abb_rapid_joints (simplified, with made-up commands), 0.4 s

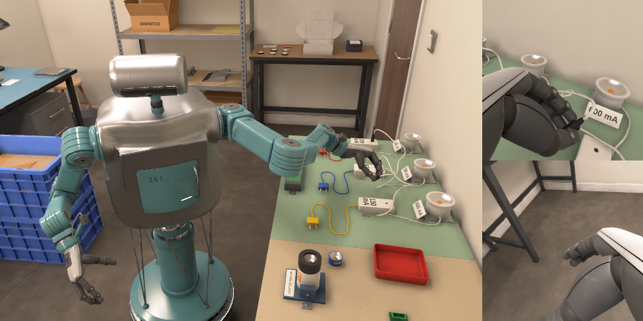R joints -23 19 21 144 47 -66 50, 357 -241 747, 15 72 -68, 87 -43 -26, 96, tips 15 -12 123, 21 106 124, 4 106 125. L joints 105 7 103 128 -22 -75 -30, 365 653 898, 75 16 -64, 22 -98 0, 7, tips 15 -36 124, 24 -58 125, 6 -58 125. Torso joints 174. Base. Camera 1236 -106 1591, -82 27 -50, 33 94 -3
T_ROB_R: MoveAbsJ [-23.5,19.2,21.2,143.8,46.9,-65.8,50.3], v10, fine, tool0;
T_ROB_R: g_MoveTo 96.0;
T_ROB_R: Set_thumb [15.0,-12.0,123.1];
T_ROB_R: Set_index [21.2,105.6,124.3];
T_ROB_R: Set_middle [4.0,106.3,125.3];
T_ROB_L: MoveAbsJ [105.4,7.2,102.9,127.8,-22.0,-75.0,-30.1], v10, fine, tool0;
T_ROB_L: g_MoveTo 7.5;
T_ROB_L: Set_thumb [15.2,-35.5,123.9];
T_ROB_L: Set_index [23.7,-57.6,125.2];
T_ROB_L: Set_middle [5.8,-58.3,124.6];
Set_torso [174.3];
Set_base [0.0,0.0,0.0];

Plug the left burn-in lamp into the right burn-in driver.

T_ROB_R: MoveAbsJ [-23.5,19.1,21.1,143.6,46.8,-65.7,50.2], v10, fine, tool0;
T_ROB_L: MoveAbsJ [104.8,6.9,104.7,127.0,-20.3,-73.7,-30.6], v30, fine, tool0;
T_ROB_L: g_MoveTo 0.0;
T_ROB_L: Set_thumb [17.3,-57.1,115.4];
T_ROB_L: Set_index [21.7,-46.7,121.2];
T_ROB_L: Set_middle [5.4,-48.6,119.9];
Set_torso [175.3];
